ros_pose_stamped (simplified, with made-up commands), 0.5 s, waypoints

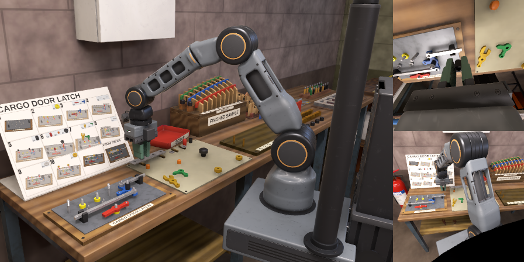R 527 45 109, 0 -1 -100, -26 -97 1, 15. Base. Camera -83 941 562, 40 -86 -33, -90 -43 3
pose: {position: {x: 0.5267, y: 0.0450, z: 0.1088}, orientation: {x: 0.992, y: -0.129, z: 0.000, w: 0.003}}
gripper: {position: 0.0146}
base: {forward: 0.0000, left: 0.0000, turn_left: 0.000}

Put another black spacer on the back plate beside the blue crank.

pose: {position: {x: 0.5554, y: 0.1679, z: 0.0911}, orientation: {x: 0.992, y: -0.128, z: 0.001, w: 0.000}}
gripper: {position: 0.0000}
